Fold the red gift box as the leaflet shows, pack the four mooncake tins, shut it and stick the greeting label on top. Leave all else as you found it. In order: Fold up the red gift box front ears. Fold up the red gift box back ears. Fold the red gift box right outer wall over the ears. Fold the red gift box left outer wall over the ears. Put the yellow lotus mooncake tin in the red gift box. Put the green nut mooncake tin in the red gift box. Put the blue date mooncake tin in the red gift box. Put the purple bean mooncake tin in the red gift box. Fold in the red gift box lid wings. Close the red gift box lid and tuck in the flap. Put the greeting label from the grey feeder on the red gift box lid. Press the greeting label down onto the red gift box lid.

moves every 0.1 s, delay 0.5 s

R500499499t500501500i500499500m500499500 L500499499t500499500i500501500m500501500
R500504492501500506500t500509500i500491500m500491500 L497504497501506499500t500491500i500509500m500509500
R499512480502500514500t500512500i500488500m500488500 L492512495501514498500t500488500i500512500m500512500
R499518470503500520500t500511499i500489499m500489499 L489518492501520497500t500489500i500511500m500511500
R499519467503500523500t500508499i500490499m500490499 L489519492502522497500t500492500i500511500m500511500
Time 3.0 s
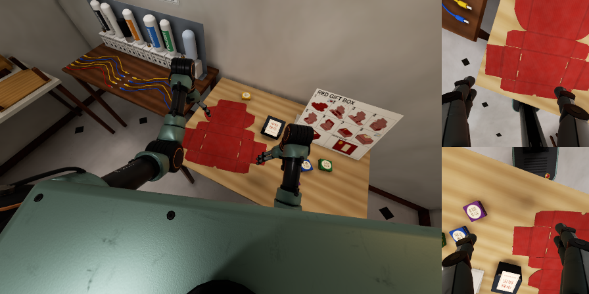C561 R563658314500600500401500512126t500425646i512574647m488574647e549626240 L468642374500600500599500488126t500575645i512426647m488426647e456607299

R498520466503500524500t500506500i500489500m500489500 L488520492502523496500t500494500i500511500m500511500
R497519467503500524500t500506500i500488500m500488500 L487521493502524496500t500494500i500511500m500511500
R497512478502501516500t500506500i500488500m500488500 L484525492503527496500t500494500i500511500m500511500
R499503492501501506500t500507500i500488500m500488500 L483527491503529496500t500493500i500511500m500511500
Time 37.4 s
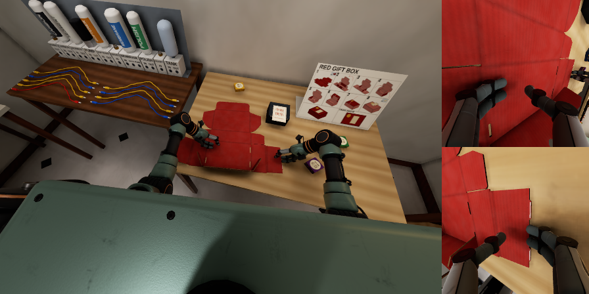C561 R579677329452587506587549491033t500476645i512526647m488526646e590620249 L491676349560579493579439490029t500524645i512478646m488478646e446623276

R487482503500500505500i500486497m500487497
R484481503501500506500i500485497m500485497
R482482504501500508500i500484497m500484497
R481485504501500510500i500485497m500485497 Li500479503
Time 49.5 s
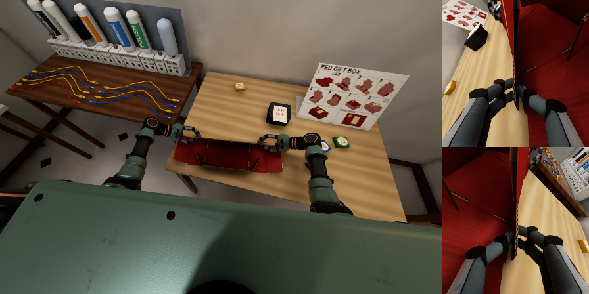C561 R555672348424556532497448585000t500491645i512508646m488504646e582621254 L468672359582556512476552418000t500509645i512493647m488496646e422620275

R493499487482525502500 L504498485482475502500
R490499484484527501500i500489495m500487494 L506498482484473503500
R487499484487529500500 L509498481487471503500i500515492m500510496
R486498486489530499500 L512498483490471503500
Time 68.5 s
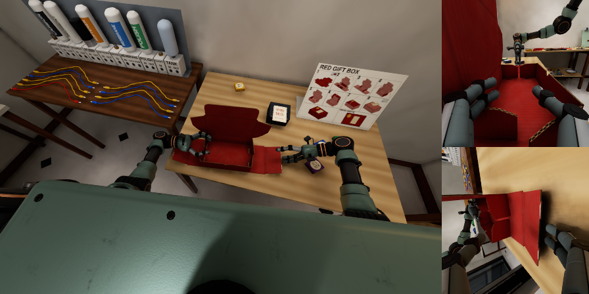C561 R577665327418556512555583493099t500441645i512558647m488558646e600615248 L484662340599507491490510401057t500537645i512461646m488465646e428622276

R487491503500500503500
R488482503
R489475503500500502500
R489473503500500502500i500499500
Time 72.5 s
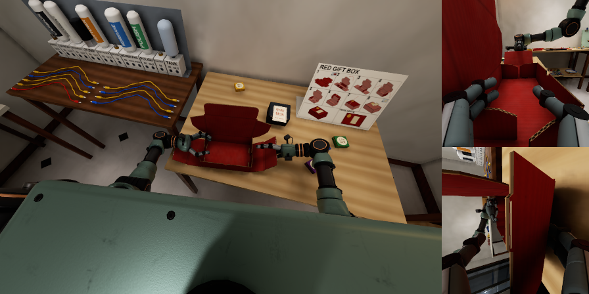C561 R549658329408535516536593505101t500441645i512560646m488559647e586622244 L484662340599507491491510401058t500538645i512461646m488464646e428622276

hold
Rm500498501
Ri500495501 Li500499500
R497501502499500501500 L498514497t500504500i500498500m500495500
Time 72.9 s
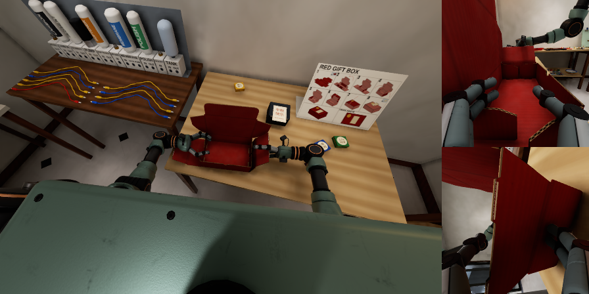C561 R542655328403518518522596520101t500441645i512560646m488559646e582624244 L484662340599507491491510401058t500538645i512461646m488464646e428622276

R501501502498500500500i500494501 L498513498t500506500i500496500m500492500
R503500502498500499500m500498501 Lt500508500i500494500m500491500
R505500502497500498500i500495501 L498512498t500508500m500490500
R506501502497500498500i500496501 L498512499t500507500m500489500
R507500502498500498500i500497501 L499511499t500506500m500489500
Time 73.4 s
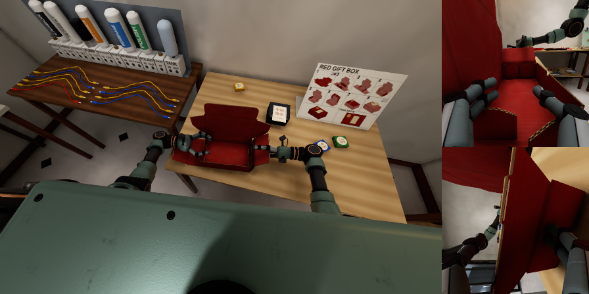C561 R542655329403519518522596520101t500441645i512560646m488559646e582624244 L484662340599507491491510401058t500538645i512461646m488464646e428622276

Rm500501500 L499511499m500489500
Lm500491500
R499501501i500498501 Lm500493500
L498511498
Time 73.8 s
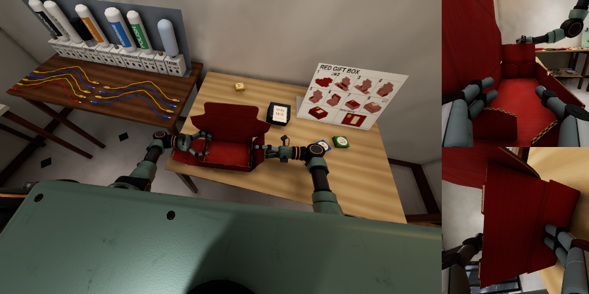C561 R545655328404522518525595516099t500441645i512557647m488557647e585623243 L484662340599507491491510401068t500544645i512456647m488461646e428622276

Ri500499500 Lt500500501i500501500m500497499
Ri500499500 Lt500493500i500505500m500505500
Lt500487500i500509500m500510500
Ri500499500 Lt500484498i500511499m500513499
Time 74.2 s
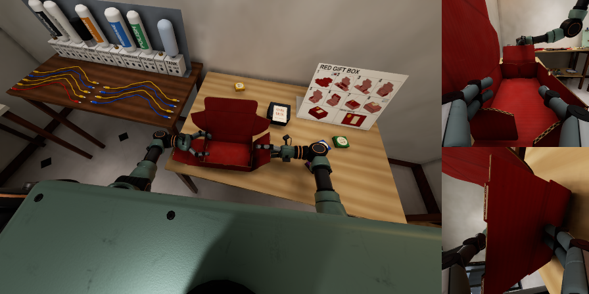C561 R546655328404524518526595515099t500441645i512556647m488557647e585623243 L484662341599506491491510401076t500548645i512455646m488453647e428622276

Lt500492499i500505500m500508500
Ri500499500 Lt500499500i500500501m500501500
Ri500499500 Lt500505501i500496501m500495501
Lt500507501i500495500m500493501
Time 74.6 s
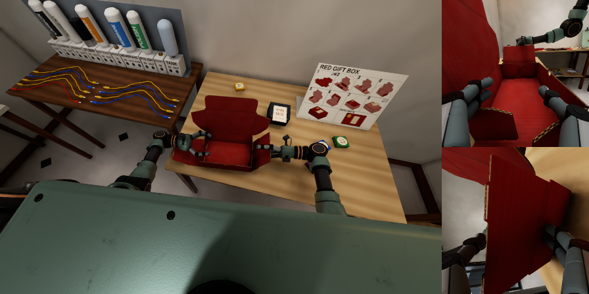C561 R546655328404523518526595515099t500441645i512557647m488557647e585623243 L484662341599506491491511401074t500546646i512456646m488452646e428622276

R499498502 Lt500507500m500492500
R499488502500500499500 Lt500506500i500496500m500492500
R498479502501500498500 Lt500505500i500497500m500492500
R495476501502500497500i500498500 Lt500504500
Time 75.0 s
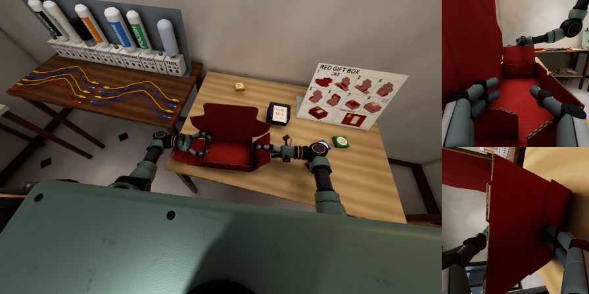C561 R546655328404524518526595515099t500441645i512558647m488557647e585623243 L484662340599506492491510401051t500534645i512463647m488467646e428622276

R492475502502500497500 Li500498500m500493500
R489478502501501497500 Lt500503500
R486480503500501497500
R483485503500501497500i500498500 Li500499500
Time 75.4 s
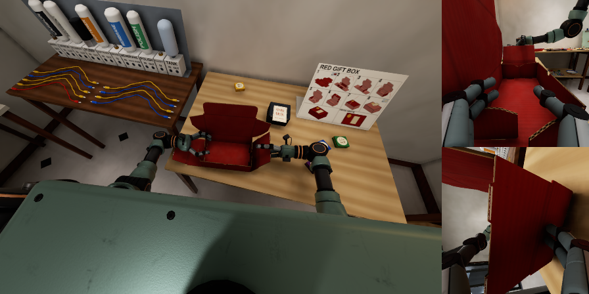C561 R546651328405525518527595516100t500441645i512559647m488558647e586623242 L484662340599506491491510401062t500540645i512459647m488463647e428622276

R480487504500501496500
R478493504499501495500m500499500
R477499505499501495500i500501500
R476504505499501495500
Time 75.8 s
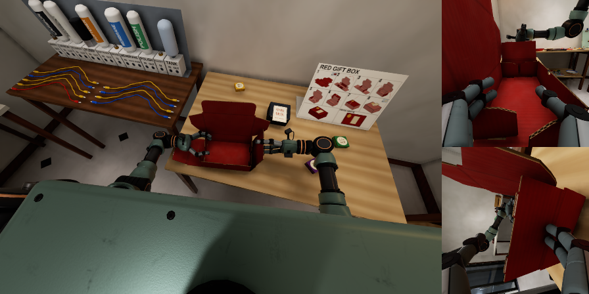C561 R543642329406529519532593517100t500441645i512558646m488558647e586623239 L484662341599506491491510401067t500543645i512457647m488461647e428622276

R477508505499501495500m500496500
R479513504499501495500
R484515503499501496500 Lm500495500
R496511501500500499500
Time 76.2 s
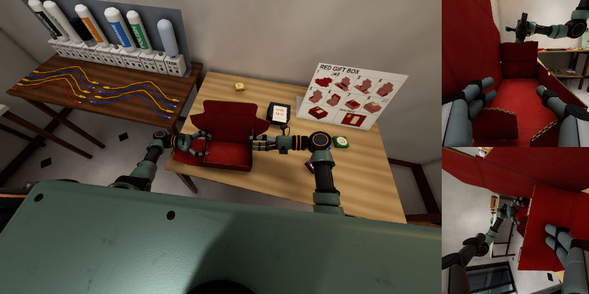C561 R534637330409536520539591516100t500441645i512557646m488560646e578625240 L484662341599506491491510401068t500544645i512456647m488461647e428622276

R510506500500499503500m500499501
R521502499500499507500
R527501498501498509500m500504500
R528507497501497510500m500506500
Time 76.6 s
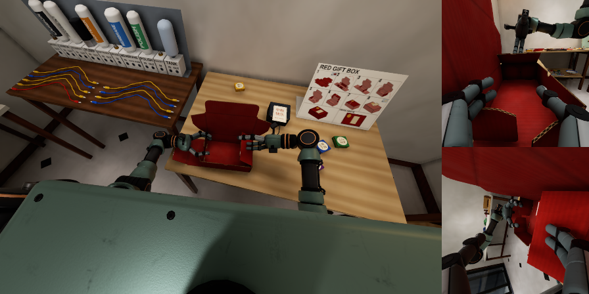C561 R526641331412543522546587515099t500441645i512558646m488557646e568627241 L484662341599506491491510401068t500544645i512456647m488460647e428622276

R526514498501498510500m500507499
R519519500501499509500m500507499
R512523501501498508500m500508499
R505526501501498508500m500510499
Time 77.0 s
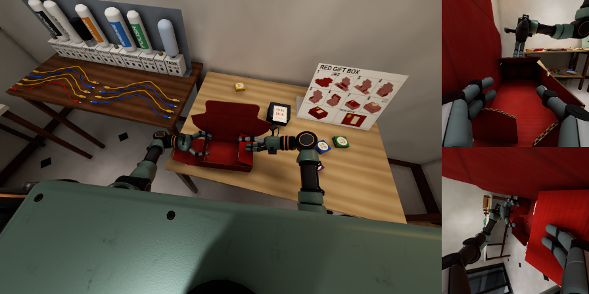C561 R531642331410538521541590516097t500441645i512558646m488552647e576626240 L484662341599506491491510401069t500544645i512456647m488460647e429622276

R501526501500498508500m500515499
R498520499m500525498
Rm500535498
Rm500543497
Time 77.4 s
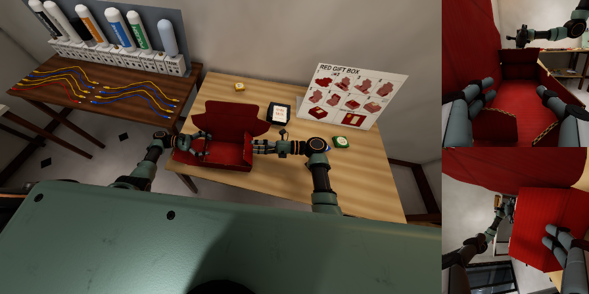C561 R540647329405525518528594519097t500441645i512558646m488552647e583624242 L484662341599506491491510401069t500544645i512456647m488460647e428622276

Rm500549495
Rm500553492
Rm500557490
Rm500559488
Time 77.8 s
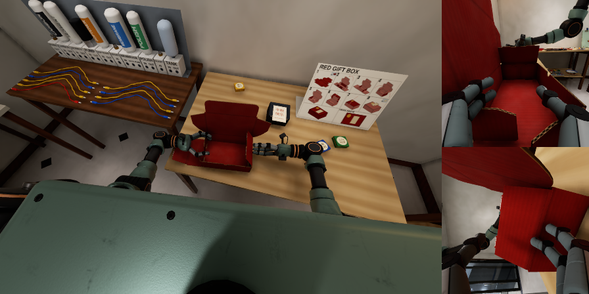C561 R542653330403517517520596521087t500441645i512558646m488532646e582624246 L484662341599506491491510401069t500544645i512456647m488460647e428622276

Rm500561486
Rm500563483
Rm500565482
hold
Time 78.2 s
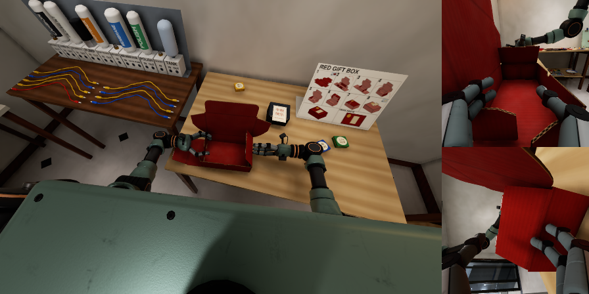C561 R542653330403517517520596521088t500441645i512558646m488534646e582624246 L484662341599506491491510401068t500544646i512456647m488460647e428622276

R495513499
Rm500563482
hold
hold
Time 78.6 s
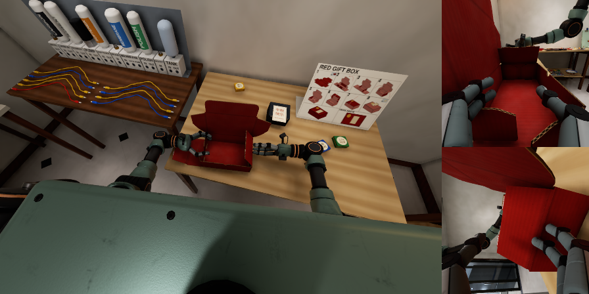C561 R542652330403516516520596522089t500441645i512558646m488536646e582624246 L484662341599506491491510401069t500544646i512456647m488459647e428622277

hold
hold
hold
hold
